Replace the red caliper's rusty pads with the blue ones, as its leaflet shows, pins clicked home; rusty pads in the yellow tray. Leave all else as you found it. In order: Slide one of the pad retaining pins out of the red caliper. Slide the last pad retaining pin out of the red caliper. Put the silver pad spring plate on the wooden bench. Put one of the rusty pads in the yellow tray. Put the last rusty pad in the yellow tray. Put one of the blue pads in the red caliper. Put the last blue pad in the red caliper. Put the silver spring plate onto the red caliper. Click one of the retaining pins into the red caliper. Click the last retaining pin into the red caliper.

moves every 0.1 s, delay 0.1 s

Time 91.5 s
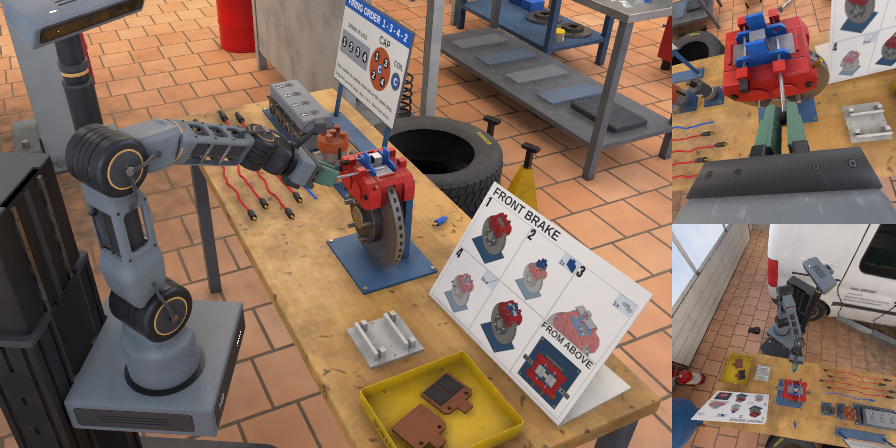C536 R501689553577555533539500408011e411633475

R525498512
R523498512
R521498511
R519498510
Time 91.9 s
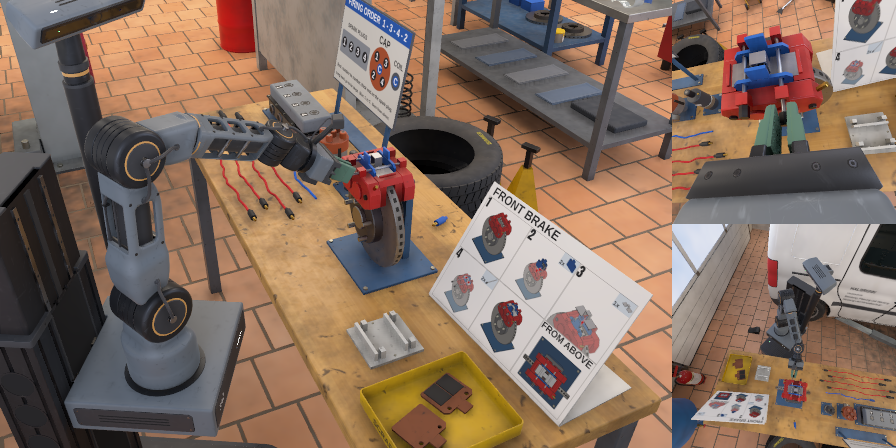C536 R509689557577555533539500408011e417633482

R516498509
R511498506
hold
hold
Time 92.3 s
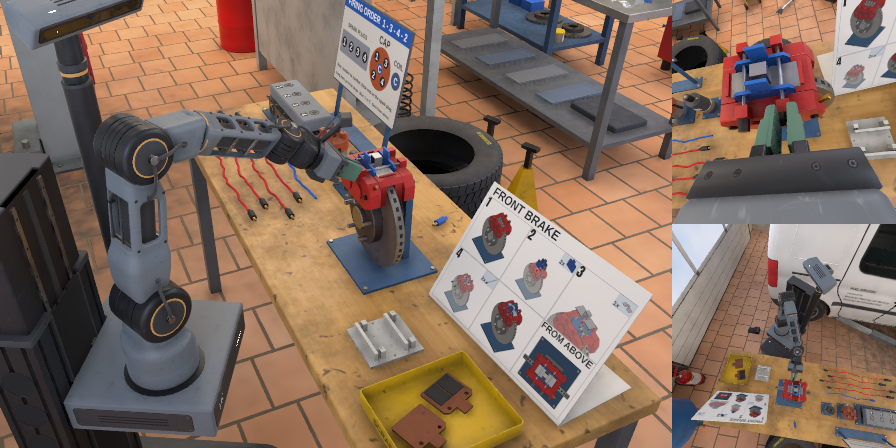C536 R512689558577555532539500408011e420633485

R505498504
R502498502
R500498501
R498498500
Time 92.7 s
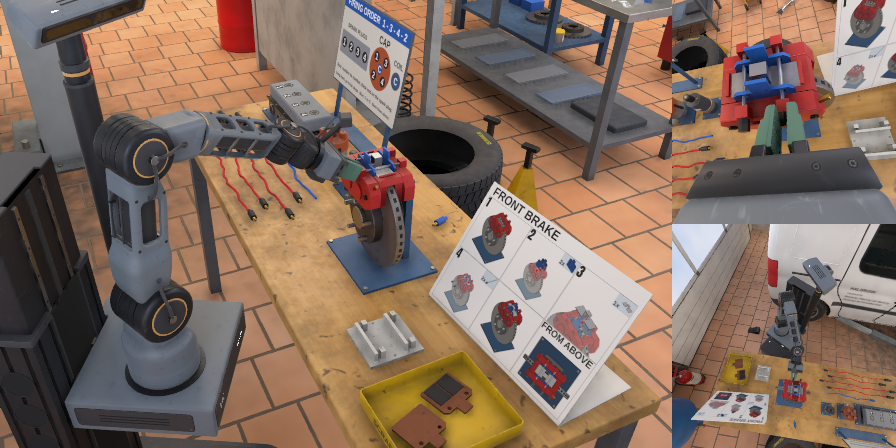C536 R512689558577555533539500408011e419633484

hold
hold
R498498500500500500519
hold
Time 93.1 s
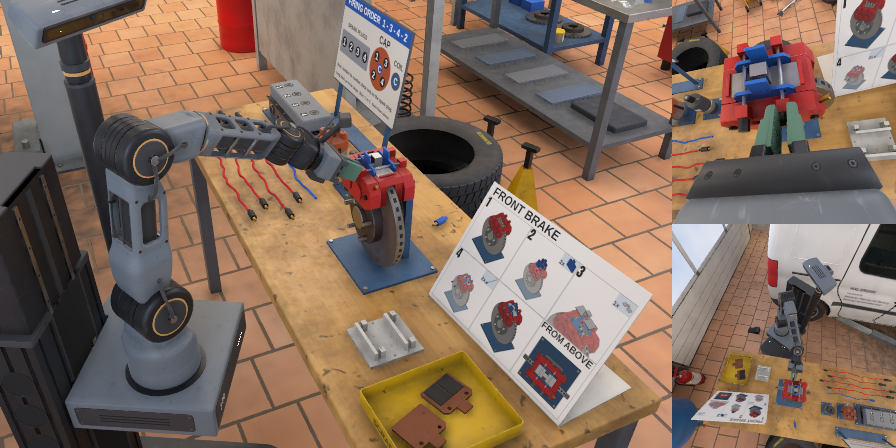C536 R512689558577554533539500408011e419633484

hold
hold
hold
hold
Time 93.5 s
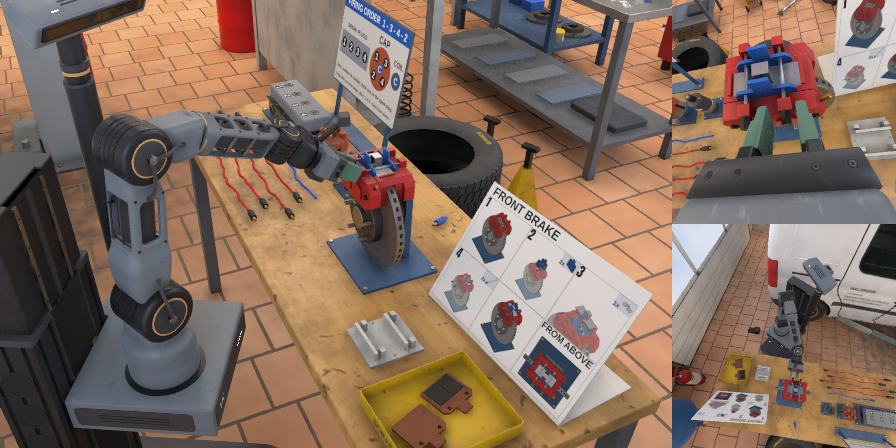C536 R512689558577554533539500408030e419633484

R497496498
R491489496
R485480493
R482474491
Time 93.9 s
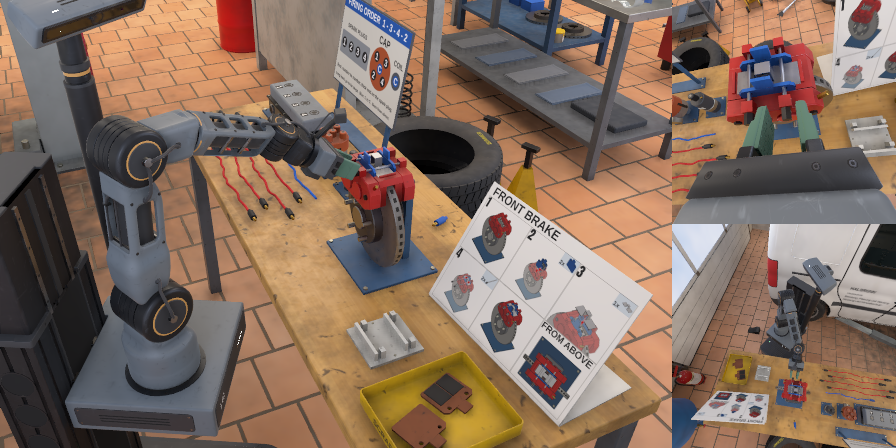C536 R509685557577554533539500408030e417633482

R480469491500500500540
R480465491500500500540
R482465491500500500540
R485470492500500500540
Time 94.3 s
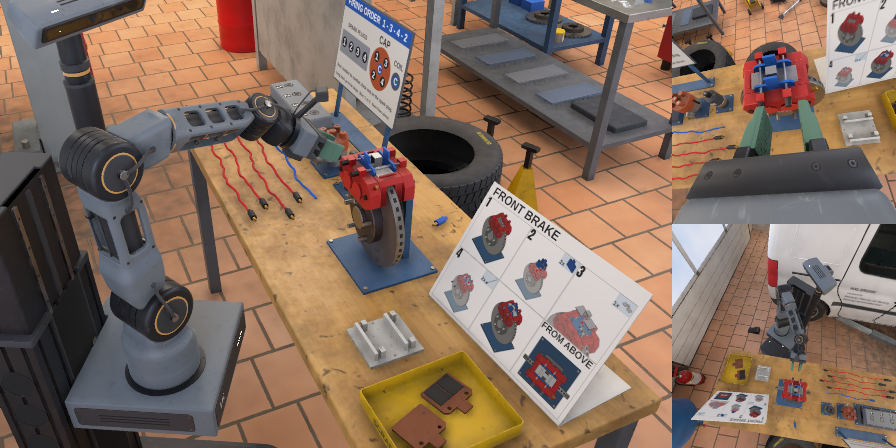C536 R500671553578554533539500408040e409633472

R488477495500500500540
R492485497500500500540
R497492498500500500532
hold
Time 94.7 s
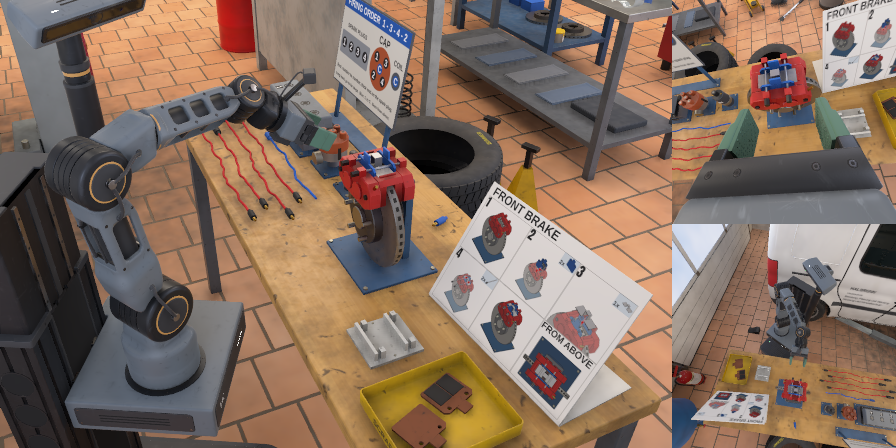C536 R495662551578554533539500408076e406634467

R500500500
hold
hold
hold
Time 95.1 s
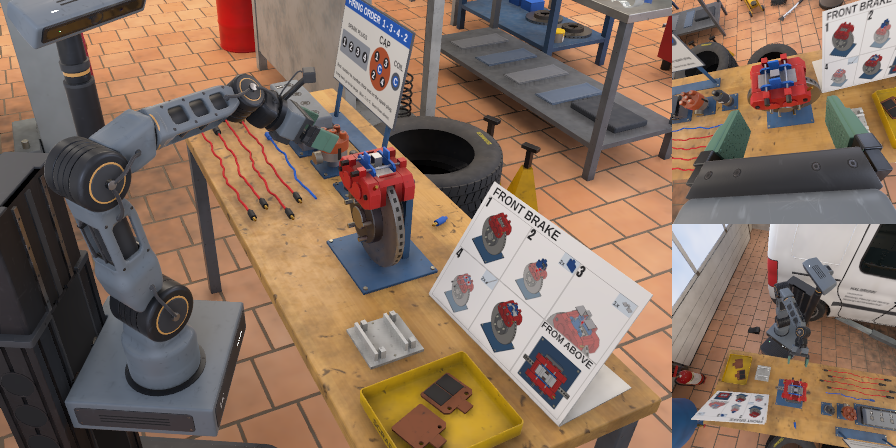C536 R495662551578554533539500408094e406634467

hold
hold
hold
hold
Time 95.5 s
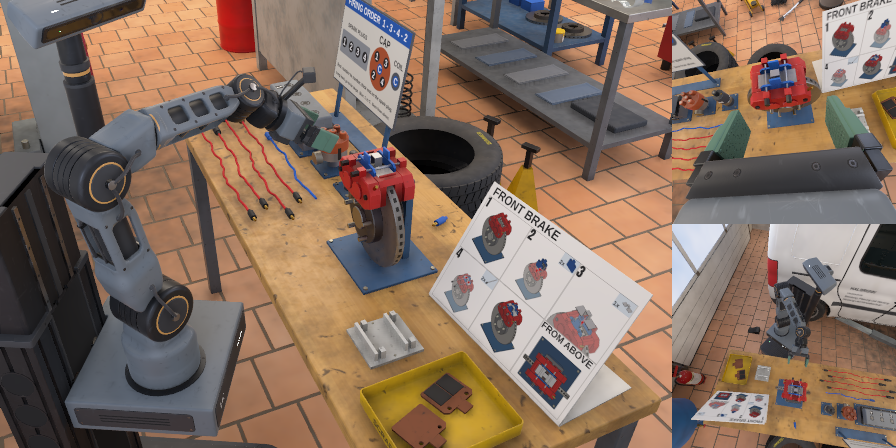C536 R495662551578554533539500408094e406634467

hold
hold
hold
hold
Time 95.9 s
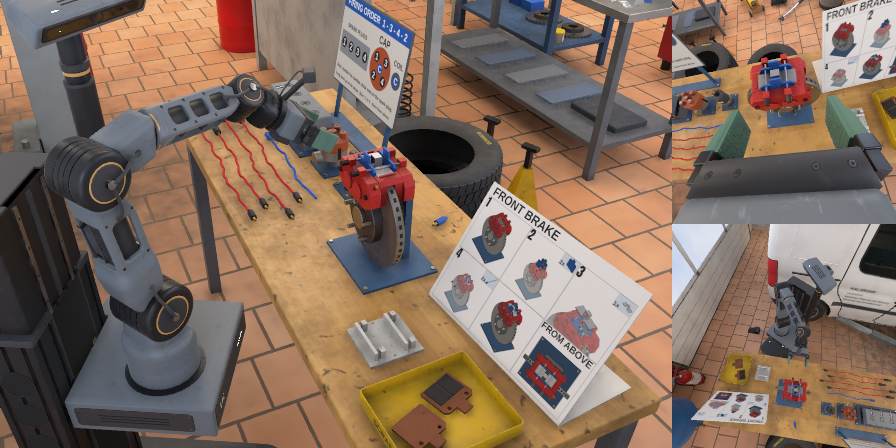C536 R495662551578554533539500408094e406634467

done
